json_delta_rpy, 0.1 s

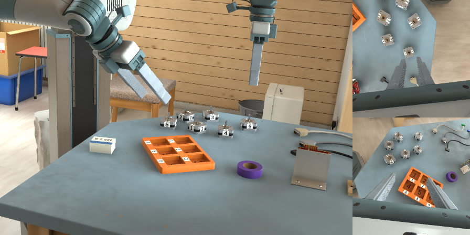R 739 -127 139, 1 67 -75, 98 12 13, 88. L 725 209 146, 0 0 -100, -76 65 0, 30. Camera 1666 -652 455, -79 51 -33, 52 85 6

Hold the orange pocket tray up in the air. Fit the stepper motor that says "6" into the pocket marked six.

{"right": {"position": {"x": 3.3, "y": 4.2, "z": -10.9}, "rotation": {"roll": 1.5, "pitch": 1.2, "yaw": -3.6}}, "left": {"position": {"x": 1.7, "y": -1.3, "z": -10.8}, "rotation": {"roll": 0.1, "pitch": 0.3, "yaw": 1.5}}}
